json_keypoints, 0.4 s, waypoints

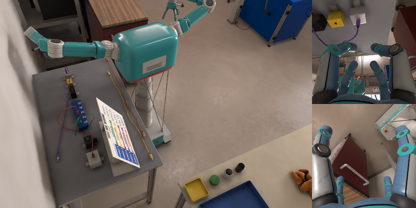R 284 -391 318, 0 0 -100, 0 100 0, 126, tips 0 -73 123, 72 0 123, 0 72 123, -72 0 123. L 330 578 231, -12 -42 -90, 85 42 -31, 38, tips 0 25 123, 25 0 123, 0 -26 123, -26 0 123. Base. Camera -1187 688 1419, 51 -35 -78, -51 -86 6
{"right": {"points": [283.9, -391.5, 438.0, 283.5, -464.5, 318.0, 283.6, -318.4, 318.0], "thumb": [0.0, -72.6, 123.2], "index": [72.4, 0.0, 123.3], "middle": [0.0, 72.4, 123.3], "ring": [-72.4, 0.0, 123.3]}, "left": {"points": [344.7, 629.0, 338.3, 355.3, 590.2, 221.6, 305.6, 566.0, 239.6], "thumb": [0.0, 25.5, 123.3], "index": [25.5, 0.0, 123.2], "middle": [0.0, -26.1, 123.2], "ring": [-25.8, 0.0, 123.4]}, "base": [0.0, 0.0, 0.000]}

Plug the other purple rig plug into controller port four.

{"right": {"points": [283.5, -391.1, 438.3, 283.4, -464.1, 318.2, 283.4, -318.0, 318.3], "index": [72.3, 0.0, 123.3]}, "left": {"points": [341.5, 629.7, 339.1, 352.2, 590.9, 222.4, 302.5, 566.6, 240.4], "thumb": [0.0, 25.7, 123.3], "index": [25.6, 0.0, 123.2], "middle": [0.0, -26.3, 123.3], "ring": [-26.3, 0.0, 122.9]}, "base": [-29.5, -6.8, 0.119]}
